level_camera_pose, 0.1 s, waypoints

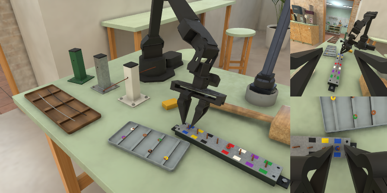R 107 374 496, -23 95 -22, -78 -4 62, 23. L 314 215 295, -82 7 56, 56 -11 83, 66. Camera 419, -2 50 87, 100 5 0
R527594374477595478422496562023 L579554324418507556556489583066

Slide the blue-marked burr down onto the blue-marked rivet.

R526582377478595477421497561022 L579554324418507556555490583066
